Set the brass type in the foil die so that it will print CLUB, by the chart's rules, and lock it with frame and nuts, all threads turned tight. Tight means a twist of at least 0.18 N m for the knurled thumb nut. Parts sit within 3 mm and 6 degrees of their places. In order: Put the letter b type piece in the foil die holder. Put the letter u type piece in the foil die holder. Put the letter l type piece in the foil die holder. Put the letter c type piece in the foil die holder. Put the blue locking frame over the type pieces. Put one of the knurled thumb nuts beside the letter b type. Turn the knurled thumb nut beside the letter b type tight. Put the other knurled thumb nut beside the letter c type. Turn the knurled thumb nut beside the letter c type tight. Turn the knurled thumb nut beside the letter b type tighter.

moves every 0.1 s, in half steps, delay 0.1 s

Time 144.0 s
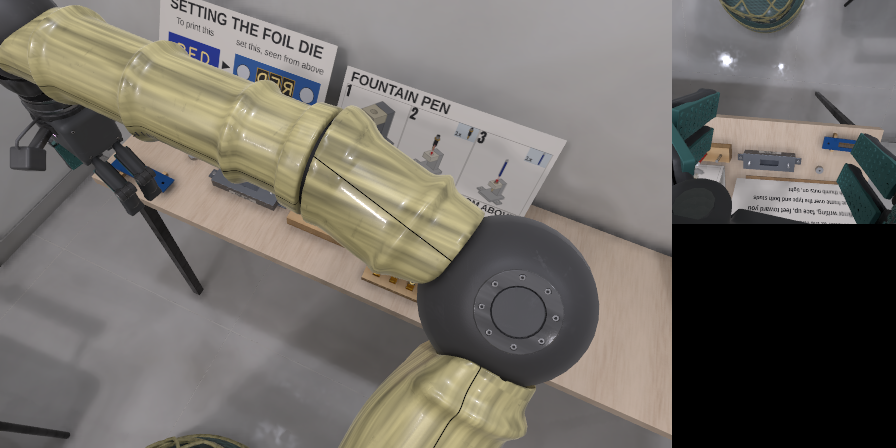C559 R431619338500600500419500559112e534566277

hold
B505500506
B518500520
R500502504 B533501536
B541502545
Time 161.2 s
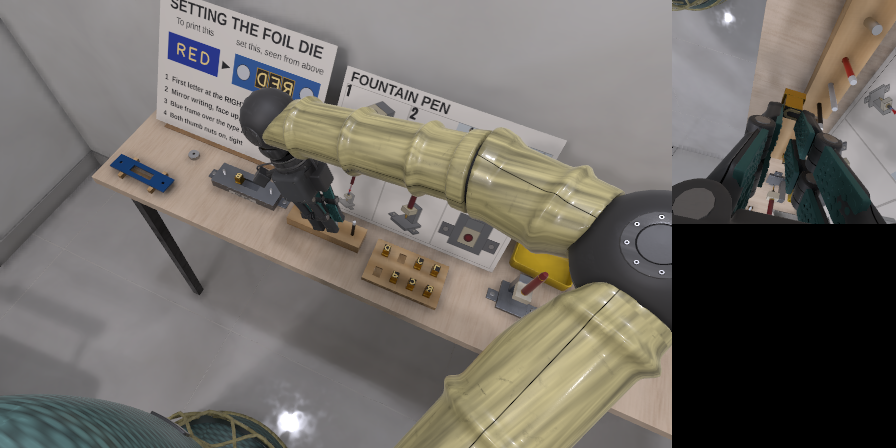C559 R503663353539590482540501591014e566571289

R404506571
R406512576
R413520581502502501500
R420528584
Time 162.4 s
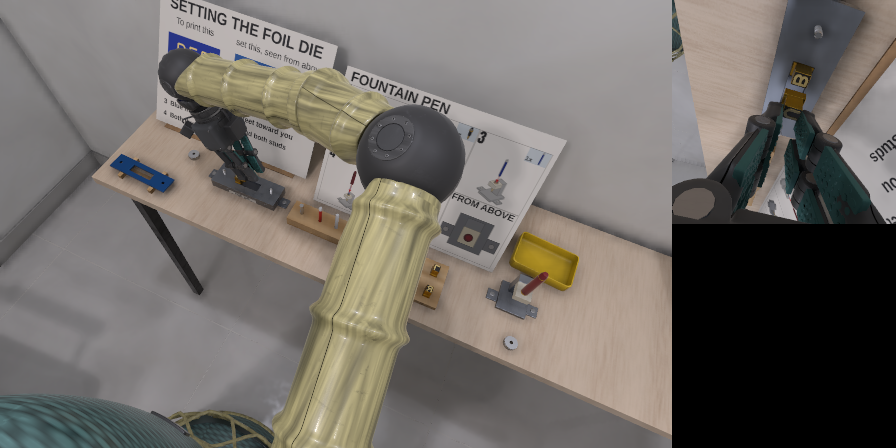C559 R464678390538591482541500591014e526587324

R500502500
hold
hold
R497510501
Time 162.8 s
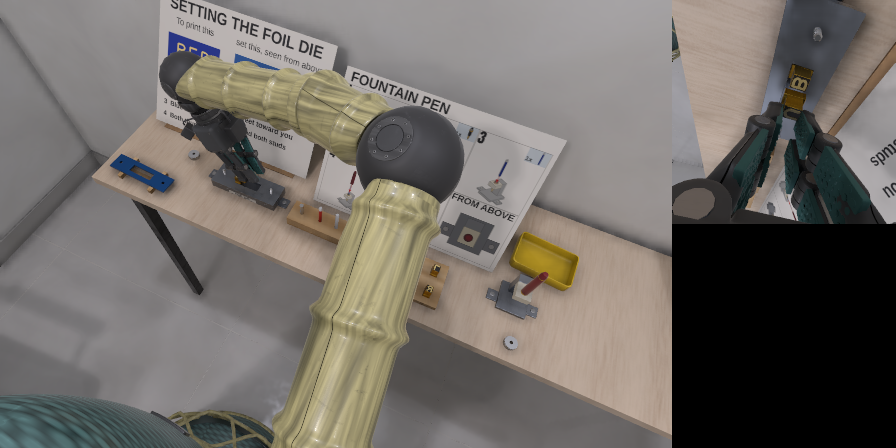C559 R464679390538591483541500591014e526587324

R497518501
R497518501
R497514501
R497512501
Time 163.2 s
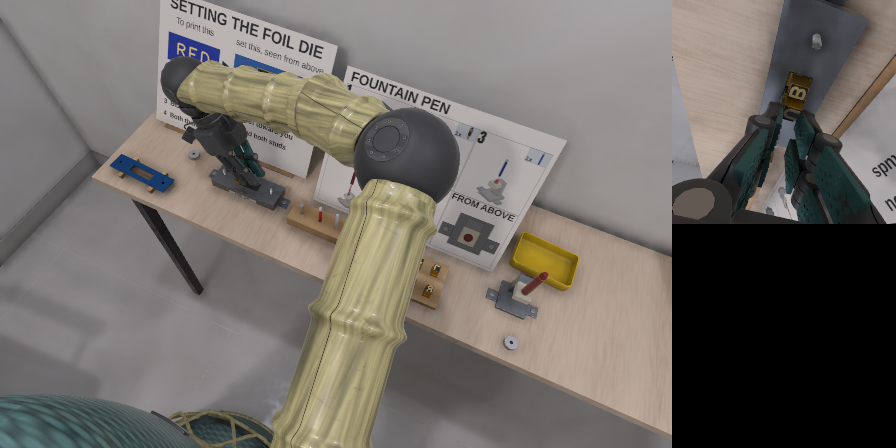C559 R464683390538591482541500591014e526589325

R497510501
R500508500
R500504500
hold
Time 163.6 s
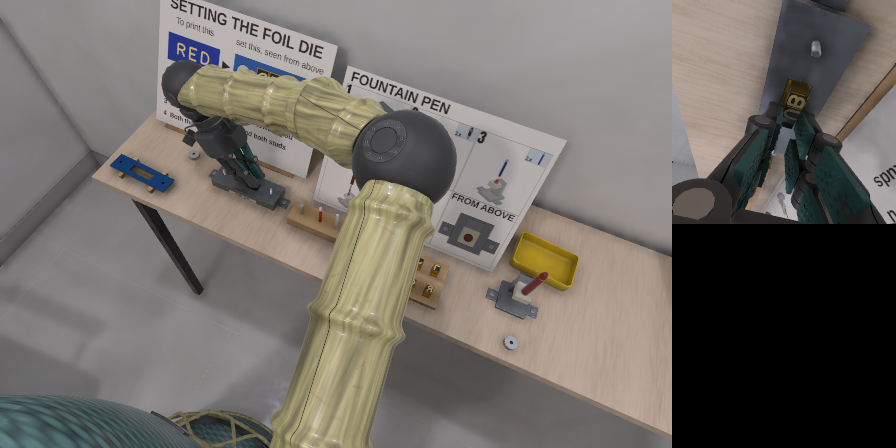C559 R463684390538591483541500591014e526590326

hold
R500502500500500500512
hold
hold
hold
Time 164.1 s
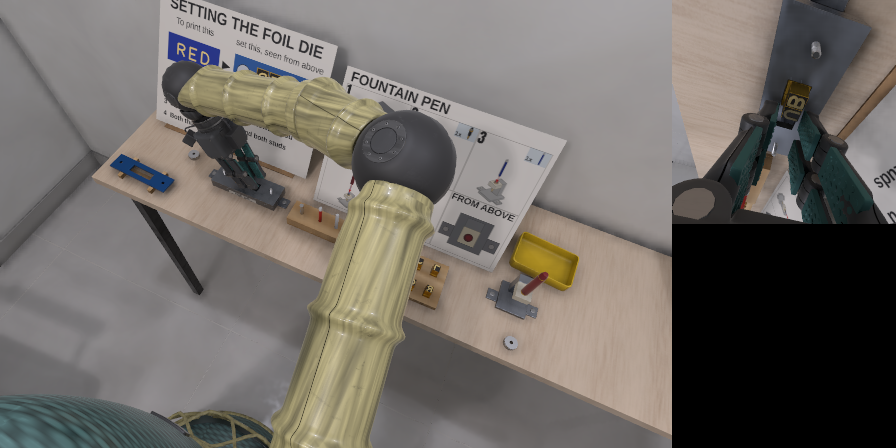C559 R463685390538591482541500591026e525590326

hold
hold
R500484500
R501466498
R507452494502506501500
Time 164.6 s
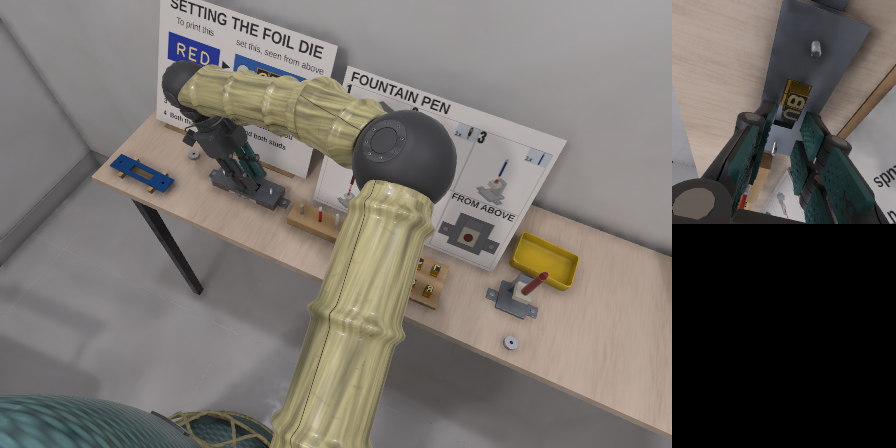C559 R464682390538591483541500591026e526588325

R515446491503514503500
R529454482503526508500
R546462471506540511500
R567468458510558513500
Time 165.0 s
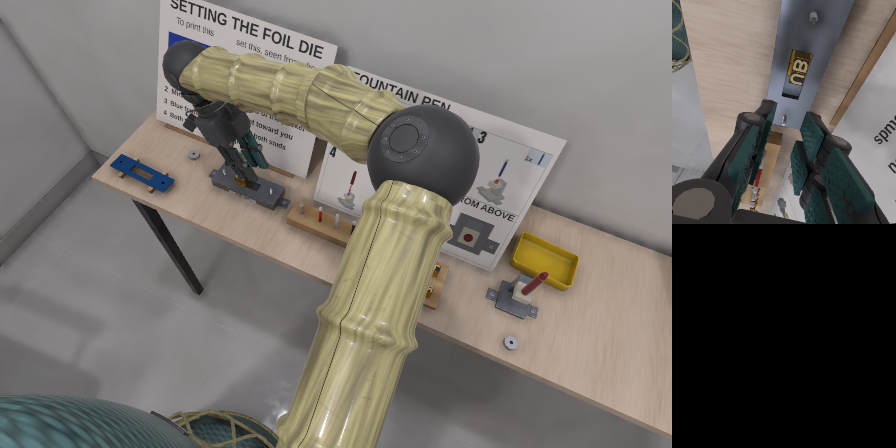C559 R468672387532593480554500584026e535583319

R579468448513574516500
R588470443516582513500
R591474442516588509500
R591482442511592505500
